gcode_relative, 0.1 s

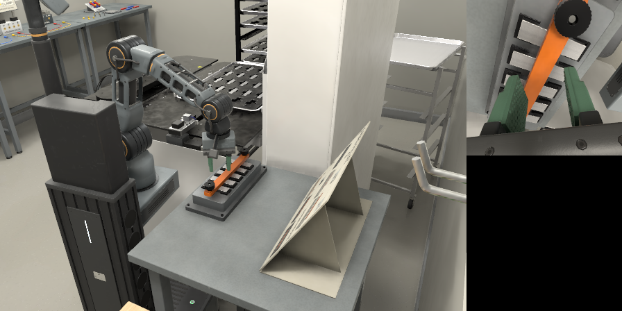R -2 -365 1019, -1 0 -100, -45 89 1, 42. Base. Camera -981 -821 1660, 80 34 -49, 37 -93 -3

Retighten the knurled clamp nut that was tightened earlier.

G91 G1 X7.1 Y-1.4 Z0.4 A0.4 B-0.1 C9.7 S41.7
